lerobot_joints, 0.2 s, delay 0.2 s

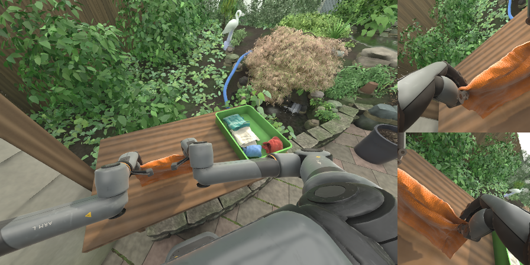R joints 27 53 -63 134 4 -82 80, 464 -92 156, 11 0 -99, 99 1 11, 6, tips 18 39 122, 25 61 124, 6 61 124, -13 55 121. L joints 49 70 -84 137 10 -73 97, 470 125 158, 12 1 -99, -99 1 -12, 0, tips 17 -42 122, 25 -59 124, 6 -58 124, -13 -54 121. Torso joints 706. Base. Camera 125 -26 681, 64 -23 -73, -33 -94 0
{"right_j1.pos": 27.0, "right_j2.pos": 53.4, "right_j3.pos": -63.3, "right_j4.pos": 134.0, "right_j5.pos": 3.8, "right_j6.pos": -82.4, "right_j7.pos": 80.2, "right_grip.pos": 6, "right_thumb_x.pos": 17.8, "right_thumb_y.pos": 38.8, "right_thumb_z.pos": 121.9, "right_index_x.pos": 24.7, "right_index_y.pos": 60.6, "right_index_z.pos": 124.4, "right_middle_x.pos": 5.6, "right_middle_y.pos": 61.3, "right_middle_z.pos": 124.3, "right_ring_x.pos": -13.3, "right_ring_y.pos": 55.2, "right_ring_z.pos": 121.0, "left_j1.pos": 49.0, "left_j2.pos": 70.3, "left_j3.pos": -84.4, "left_j4.pos": 137.4, "left_j5.pos": 9.5, "left_j6.pos": -72.6, "left_j7.pos": 97.0, "left_grip.pos": 0, "left_thumb_x.pos": 16.8, "left_thumb_y.pos": -41.9, "left_thumb_z.pos": 121.6, "left_index_x.pos": 24.6, "left_index_y.pos": -58.7, "left_index_z.pos": 124.0, "left_middle_x.pos": 5.6, "left_middle_y.pos": -58.2, "left_middle_z.pos": 123.7, "left_ring_x.pos": -13.2, "left_ring_y.pos": -54.2, "left_ring_z.pos": 121.4, "t1.pos": 706.3, "forward.pos": 0.0, "left.pos": 0.0, "turn_left.pos": 0.0}

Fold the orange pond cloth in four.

{"right_j1.pos": 28.2, "right_j2.pos": 52.9, "right_j3.pos": -62.3, "right_j4.pos": 130.3, "right_j5.pos": 8.8, "right_j6.pos": -79.2, "right_j7.pos": 77.3, "right_grip.pos": 0, "right_thumb_x.pos": 20.1, "right_thumb_y.pos": 59.3, "right_thumb_z.pos": 113.0, "right_index_x.pos": 23.7, "right_index_y.pos": 46.4, "right_index_z.pos": 119.1, "right_middle_x.pos": 5.6, "right_middle_y.pos": 54.5, "right_middle_z.pos": 121.6, "right_ring_x.pos": -13.5, "right_ring_y.pos": 55.9, "right_ring_z.pos": 121.0, "left_j1.pos": 49.9, "left_j2.pos": 69.0, "left_j3.pos": -83.9, "left_j4.pos": 133.4, "left_j5.pos": 13.9, "left_j6.pos": -68.5, "left_j7.pos": 93.9, "left_grip.pos": 0, "left_thumb_x.pos": 20.0, "left_thumb_y.pos": -60.5, "left_thumb_z.pos": 113.4, "left_index_x.pos": 23.6, "left_index_y.pos": -45.5, "left_index_z.pos": 118.8, "left_middle_x.pos": 5.6, "left_middle_y.pos": -51.6, "left_middle_z.pos": 120.8, "left_ring_x.pos": -13.3, "left_ring_y.pos": -54.7, "left_ring_z.pos": 121.4, "t1.pos": 706.3, "forward.pos": 0.0, "left.pos": 0.0, "turn_left.pos": 0.0}
